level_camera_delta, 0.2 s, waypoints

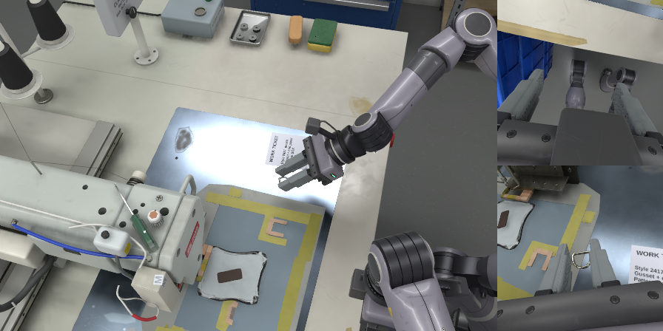R 20 866 526, -81 58 -11, -14 0 99, 27. L 147 762 215, 0 100 0, 28 0 96, 94. Camera 936, -5 84 54, 100 7 0

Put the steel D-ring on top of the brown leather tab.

R470499450500493501491 L500500500
